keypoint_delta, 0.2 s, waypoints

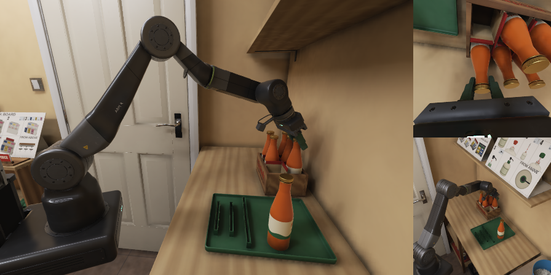R 334 223 634, 56 82 10, -16 0 99, 30. Base. Camera 414, 0 29 96, 100 1 0

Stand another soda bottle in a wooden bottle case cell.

R500510500498500510501500490 B500500500
